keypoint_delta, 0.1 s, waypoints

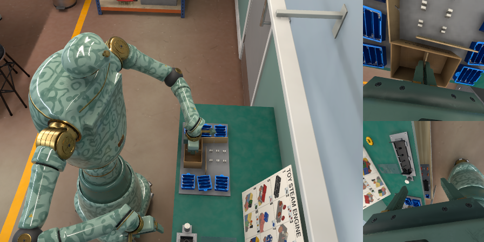R -107 1273 461, 32 94 13, -94 33 -7, 85. L 67 1382 888, 1 100 0, -4 0 -100, 4. Base. Camera 2234, 1 79 61, 100 -1 0

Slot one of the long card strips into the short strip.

R499499501502500497502501499 L500492500501500495501500504 B500500500
